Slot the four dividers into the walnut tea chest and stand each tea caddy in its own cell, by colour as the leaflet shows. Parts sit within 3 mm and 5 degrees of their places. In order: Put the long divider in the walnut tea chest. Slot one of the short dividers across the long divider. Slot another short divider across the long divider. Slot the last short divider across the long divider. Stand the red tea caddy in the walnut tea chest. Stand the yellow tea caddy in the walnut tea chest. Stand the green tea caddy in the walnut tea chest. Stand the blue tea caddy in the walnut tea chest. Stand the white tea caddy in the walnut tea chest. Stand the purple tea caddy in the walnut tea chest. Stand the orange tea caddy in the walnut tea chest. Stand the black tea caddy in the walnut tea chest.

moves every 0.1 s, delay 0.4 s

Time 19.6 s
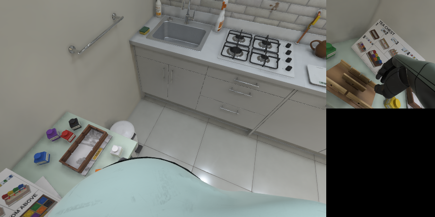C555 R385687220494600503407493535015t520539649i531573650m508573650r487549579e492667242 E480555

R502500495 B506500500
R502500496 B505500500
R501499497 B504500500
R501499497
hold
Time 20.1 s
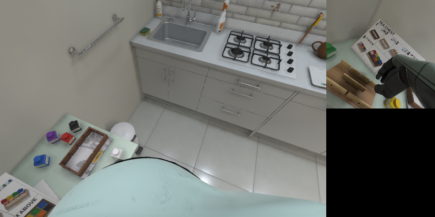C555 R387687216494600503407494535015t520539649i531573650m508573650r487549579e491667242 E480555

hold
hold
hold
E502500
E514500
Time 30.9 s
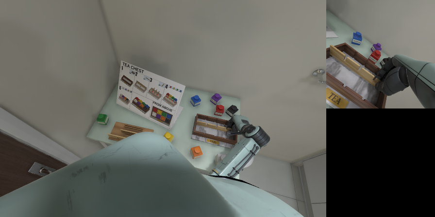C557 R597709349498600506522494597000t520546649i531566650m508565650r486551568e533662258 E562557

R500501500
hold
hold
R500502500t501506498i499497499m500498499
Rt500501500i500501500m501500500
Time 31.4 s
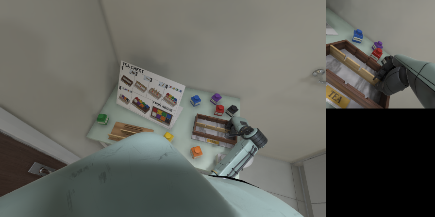C557 R597712349498600506522494597000t520546649i531566650m508565650r486552567e532662258 E562557

Rt500499500m500501500
R500502500i500501500
Rt500499500i500501500m499501500
Rt500499500i500501500m500502500
Rt500495500i500505500m500505500r500500501
Rt500494500i500506500m500507500r500498505
Rt500497500i500504500r501497508
Rm500502499r501497508
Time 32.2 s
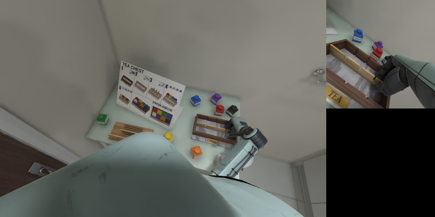C557 R597713349498600506522494597004t520544649i531567650m508566651r486552567e532662258 E562557

R500498500t499500499r500499506
R500489500r500500504
R499478500
R494468499
R486463498
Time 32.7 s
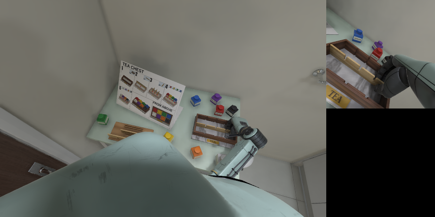C557 R597713349498600506522494597015t520539649i531573650m508573650r487548575e532662258 E562557

R474467497500500499500
R464474496499500499500
R456481494499500499500
R452487494499500499500
R449492493499500499500
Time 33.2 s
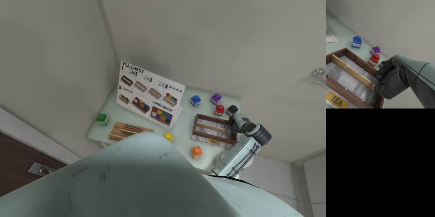C557 R594700349499600507523494597015t519539648i531573650m508573650r487548579e531663257 E562557

R447494493499500499500
R445496493500500498500
R445497493500499498500
R445497493499499499500
R447497493499500499500
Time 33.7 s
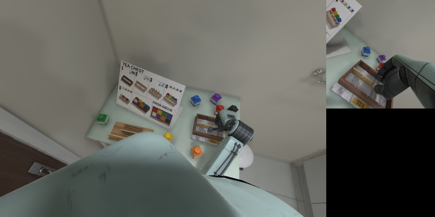C557 R571690345502600506523494597015t519539648i531573650m508573650r487548579e519666248 E562557

R449498493500500499500
R451498494500499499500
R454498494
R456498494499500500500
R456497495499500499500
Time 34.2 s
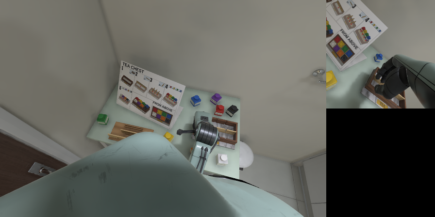C557 R541688341507600505523494597015t519539648i531573650m508573650r487548579e509666234 E562557

R456498495
R456498494499500499500
R456499494
R455500495499499499500
R454503495
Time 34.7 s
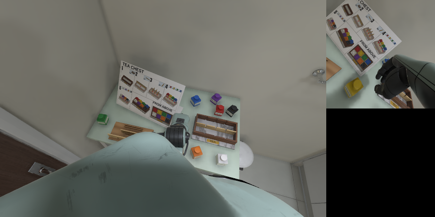C557 R515686338510599504523494597015t519539648i531573650m508573650r487548579e512666226 E562557

R452508494499500499500
R452516494
R457527495499500499500
R466536496
R480537497
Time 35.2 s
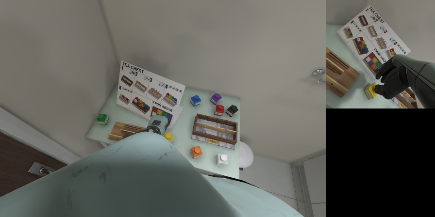C557 R491686334513599504522493597015t519539648i531573650m508573650r487548579e515666231 E562557

R492532498
R498520499
R500509500
hold
hold
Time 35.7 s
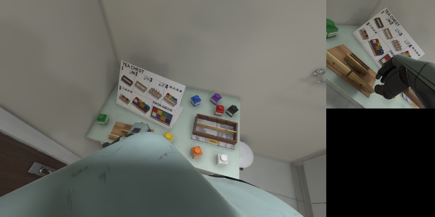C557 R471701331516599503523493597015t519539648i531573650m508573650r487548579e514666236 E562557

R500506500
R500513500
R501516500
R501514500i499498500m500499500
R500509500t500504500i499495500m500496500
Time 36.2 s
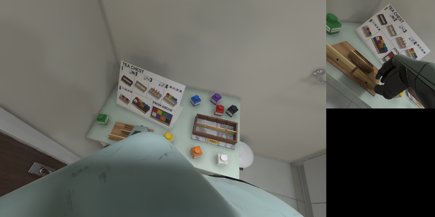C557 R470706331515599503522494597015t519539648i531573650m508573650r487548579e514666235 E562557

R500504500i500495500m500496500
Ri500494500m500495500
Rt500503500i500494500m500495500
Rt500503500i500494499m500495500
Rt500504500i500498499m500495500
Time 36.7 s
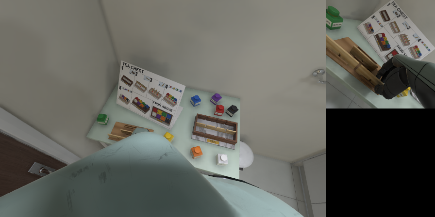C557 R470713331515599503522494597013t519539648i530571650m508572650r487548579e515666234 E562557

R500500500t500502499i499498499m500500499
Rt501506498i499496499m500499499r500500498
R500499500t501510497i499494498m500497498r500500496
R500493500t501509497
R501487500t501509497i498493498m500496498r500500497
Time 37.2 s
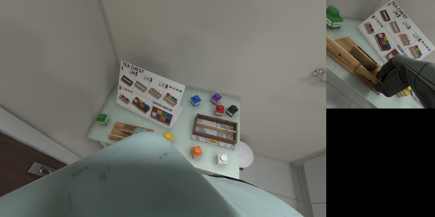C557 R470713331515599503522494597002t519543649i531564650m508564650r487548579e515666234 E562557

R504480500500501500500r500500497
R507476501500502500500r500500497
R507479501500503500500r500501497
R506485501i499495498r500501497
R503492500500501499500
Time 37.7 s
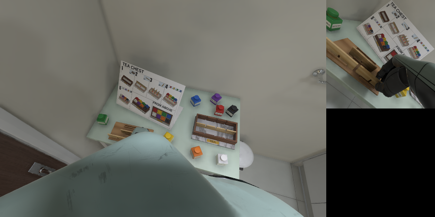C557 R471710331515599503523494597001t519544648i531563650m508565649r487549575e515666234 E562557

R501498500t502510497r500501497
hold
hold
R508494501500503500500r499502499
R516488502501507501500
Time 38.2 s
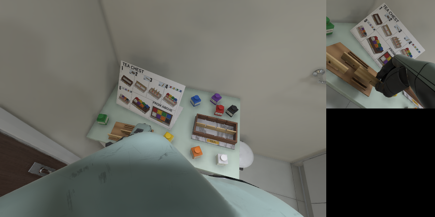C557 R474701332515599503526494596001t519544648i531563650m508565649r487550570e514666235 E562557

R526487503501511501500
R534490503501513500500
R539492504501515500500
R542493504501517500500
R545494505502518500500
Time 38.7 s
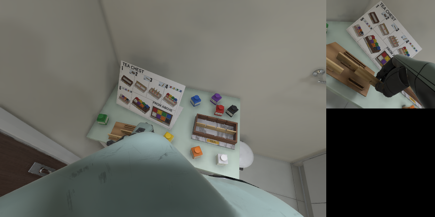C557 R477699332515599502531493595001t519544648i531563650m508565649r486552568e514666235 E562557

R546495505502519500500
R547496504501519500500
R548496505501519499500
R548496505502519499500
R547496505502519500500
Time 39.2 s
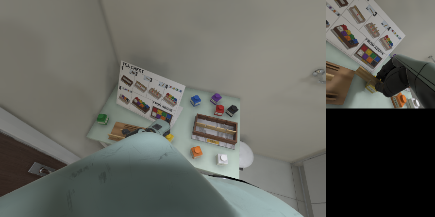C557 R498694334513599500557492582001t519544648i531563650m508565649r486552567e514666234 E562557

R548496505502519500500
R548495505501519499500
R548496504501519499500
R547496505502519499500
R547496505502519499500
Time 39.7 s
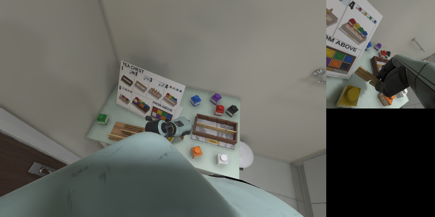C557 R524692337511599498582492556001t519544648i531563650m508565649r486552567e511666238 E562557

R548496505501519500500
R548496505501519500500
R548497505501519499500
R548499505502519499500
R548502504502519500500
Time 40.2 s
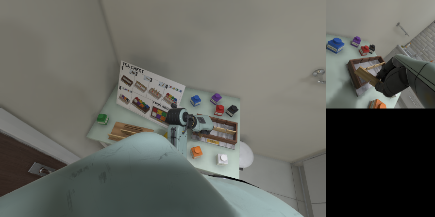C557 R553690340509600497598492520001t519544648i531563650m508565649r486552567e513665253 E562557

R547508504501519500500
R544514505501518500500
R531520504501512499500
R516523502501506499500
R505516500
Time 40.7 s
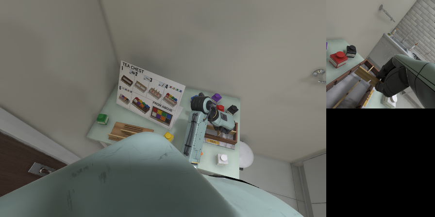C557 R576689342507600497599493488001t519544648i531563650m508565649r486552567e519663265 E562557

R501506500
R500502500
R500501500
hold
hold
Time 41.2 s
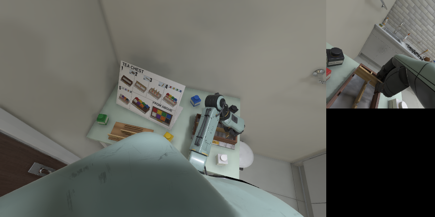C557 R590699344506600497595494469001t519544648i531563650m508565649r486552567e525660272 E562557

R499502499500500499500
R499504499
R500507499500499499500
R500508499
R500506499
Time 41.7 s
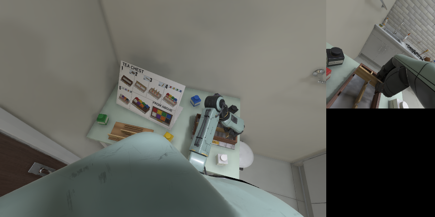C557 R590699344506600497595493469001t519544648i531563650m508565649r486552567e524660272 E562557

R500503499499500500500
R500502500496500501500
R500503503493500502500
R501506503494500502500
R501508501497500501500
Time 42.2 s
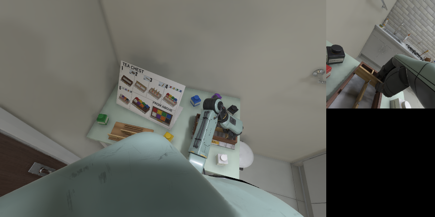C557 R590703343507600497595492470001t519544648i531563650m508564649r486552567e524660271 E562557

R500509500
R500511500500500500500
R500513500
R500513500
R500510500
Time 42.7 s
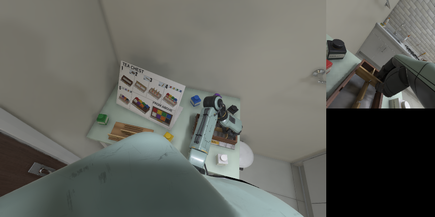C557 R590706343505599489595492471001t519544648i531563650m508564649r486552567e525659275 E562557

R500506500501500500500
R500502499
hold
hold
hold
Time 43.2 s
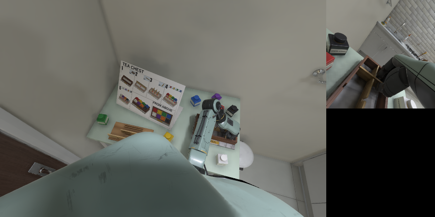C557 R590712344505599488595492471001t519544648i531563650m508564649r486552567e525659275 E562557

R500501500t501505499i500497499m500498499
R500502500t501500500i500500501m500499500
Rt500499500i500501500m500501500
Ri499501499
Rt500499500i500504500m500501500
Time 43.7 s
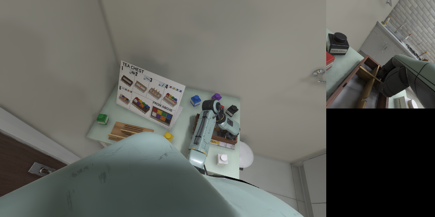C557 R590712344505599489595492471001t519544648i531563650m508564649r486552567e525659275 E562557

Ri500502499m500502500
Rt500495500i500505500m500505500r500500501
Ri500507499m500506500r500498505
Rm500505500r500499506
R500498500t500499500r500499506
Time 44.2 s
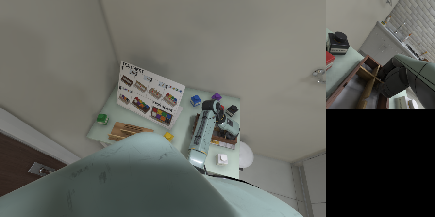C557 R590713344505599489595492471004t519542648i531565651m508566649r486552567e525659275 E562557

R500489500t500501500r501499506
R499479500t500502500r501498505
R494469500500498500500r500498504
R486465500500495500500r500499502
R474470500501491501500
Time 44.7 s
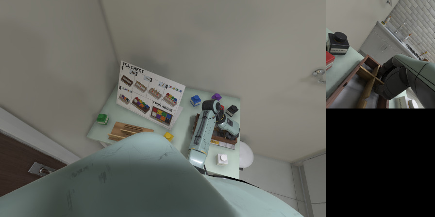C557 R590712344505599489595492471016t519537648i531573650m508573649r486551575e525659275 E562557

R463479500502487502500
R456488500502484502500
R452495500501483502500
R450500500502482502500
R448503500502482502500
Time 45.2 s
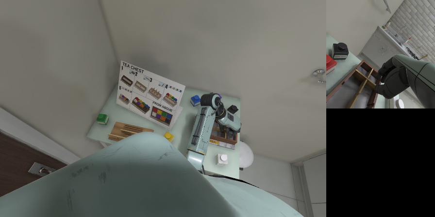C557 R582696344506599492598493480015t519539648i531573650m508573649r487548580e521661270 E562557

R448505500502482502500
R448506501502481502500
R448506501502481503500
R448506501503481503500
R447506500503481503500
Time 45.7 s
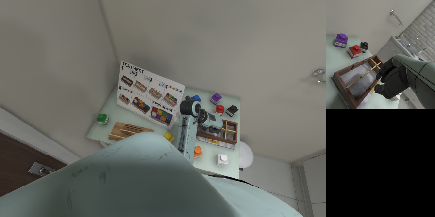C557 R558694344505600496599495509015t519539648i531573650m508573649r487548580e514665258 E562557

R447506500502481503500
R448506501502481503500
R448506501502481503500
R448506500502481503500
R447506501503481503500
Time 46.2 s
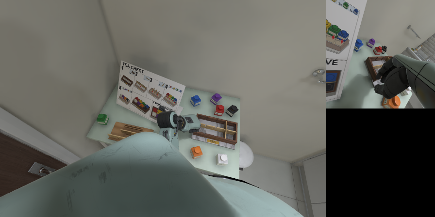C557 R529697344503600502590496543015t519539648i531573650m508573649r487548580e510666244 E562557

R447506501503481503500
R448506500502481503500
R448506501502481503500
R448507501502481503500
R448507501502481503500
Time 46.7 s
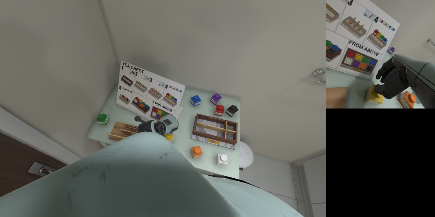C557 R501699345498600507570496572015t519539648i531573650m508573649r487548580e511666238 E562557

R449507501502482503500
R456508501502484503500
R466509500502488503500
R481508500501493502500
R493505500
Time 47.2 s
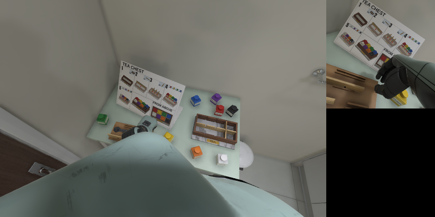C557 R472702345493599509541495591015t519539648i531573650m508573649r487548580e511666239 E562557

R499503500
hold
hold
hold
R500506500
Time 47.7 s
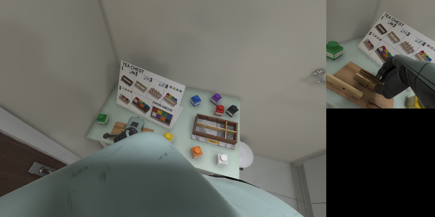C557 R458706345489599509524494597015t519539648i531573650m508573649r487548580e510666240 E562557

R500513500500499500500
R501516500
R501515500500499501500t500501500i500498500m500499500
R500509500t500504500i500495500m500496500
R500504500i500495500
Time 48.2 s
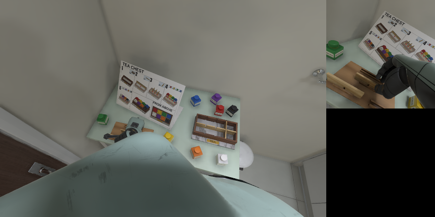C557 R457708345488599509524494597015t519539648i531573650m508573649r487548580e510666240 E562557

Rt500504500i500495500m500496500
Rt500504500i500495500m500496500
Ri500495500m500496500
Rt500499500m500495500
Rt500502499i499498499m499500500
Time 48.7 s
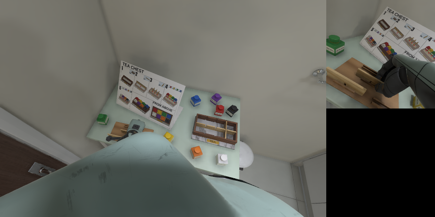C557 R458714346487599509523494597007t519543648i531569650m508569649r487548580e511666239 E562557

Rt501507498i499498499m499499499r500500499
R500499500t501512496i499497498m500498498r500500496
R500493500t501511497i499495498
R500486500m500496498r500500496
R501479500r500500497
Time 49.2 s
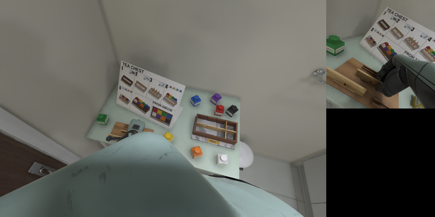C557 R458714346487599509523494597003t519543649i531565650m508565650r487548580e511666239 E562557

R503475500500501500500t501509497r500500497
R503479500r500501497
R502485500500501500500
R501492500r500501497
hold
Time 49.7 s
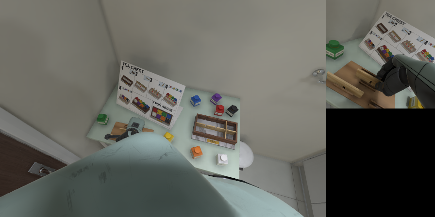C557 R458706346487599509523494597001t520546648i531565650m508566649r487549574e511666239 E562557

Rr500501497
hold
R502499500500501499500
R509495500500504500500r500501499
R518490500500507500500
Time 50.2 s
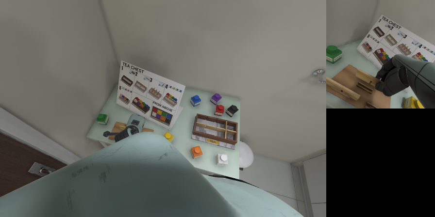C557 R459701345487599510524494597001t520546648i531565650m508566649r487550569e510666240 E562557

R528489500500511500500
R536489500501514500500
R540490499501516500500
R544491499501517500500
R546490500501518500500
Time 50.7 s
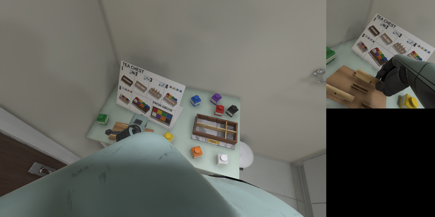C557 R466697346489599511534494594001t520546648i531565650m508566649r487551567e511666239 E562557

R548490500501519500500
R548491500501520500500
R549491500501520500500
R549490500501520500500
R549490500500520499500
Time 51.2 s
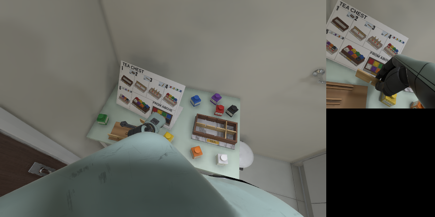C557 R488692346491598516559493580001t520546648i531565650m508566649r487551567e512666236 E562557

R549490500500520499500
R548490501501519500500
R548490501501520499500
R549490500501520499500
R549490501501520500500
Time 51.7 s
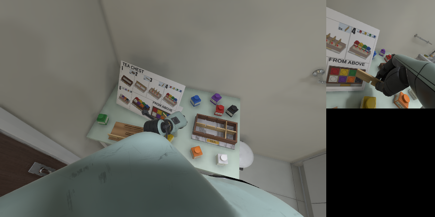C557 R515687346496598519585493553001t520546648i531565650m508566649r487551567e511666237 E562557

R549491501501520500500
R548493501500520499500
R548495501500519499500
R549501501501519499500
R548509501501519500500t500508498
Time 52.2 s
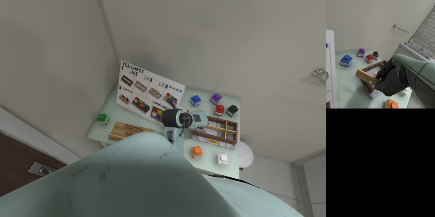C557 R542682347502598522598494519001t520546648i531565650m508566649r487551567e511666246 E562557

R542523500501518500500
R534535500500514499500
R521537500500508499500
R509532500500504499500
R502520500
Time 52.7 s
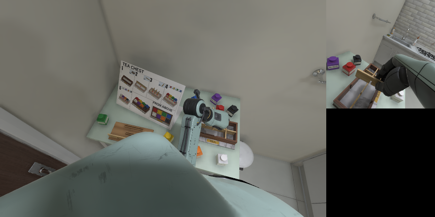C557 R568683347509597521598495483001t519546648i531565650m508566649r487551567e515664258 E562557

R500508500
R499502500
hold
hold
hold
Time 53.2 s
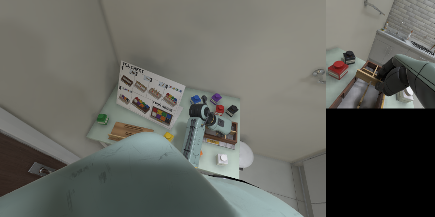C557 R576699347512597520596494472001t519546648i531565650m508566649r487551567e517664259 E562557

R500503500501501501500
R500506500502503501500
R500508499502502501500
R500508499
R500505499
R499502499499500500500
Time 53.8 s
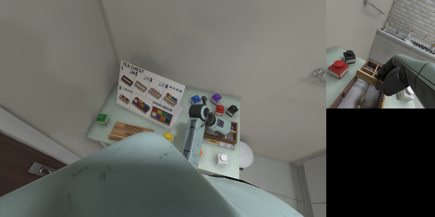C557 R575700347511597521596495471001t519546648i531565650m508566649r487551567e517664259 E562557

R500502501495500501500
R501504503492500502500
R501506502494500502500
R500508501497500501500
R500509500
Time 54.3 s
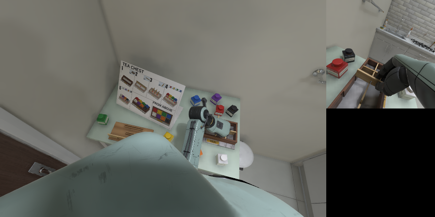C557 R575703347511597520595496470001t519546648i531565650m508566649r487551567e516664258 E562557

R500511499
R500512499
R500513500
R500510500
R499506499501500500500
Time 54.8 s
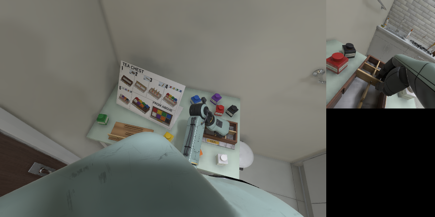C557 R575707348509599513595495470001t519546648i531565650m508566649r487551567e518663263 E562557

R499502499
hold
hold
R500501500t500504499i499498499m500498499
Rt501500500i500500501m500499500
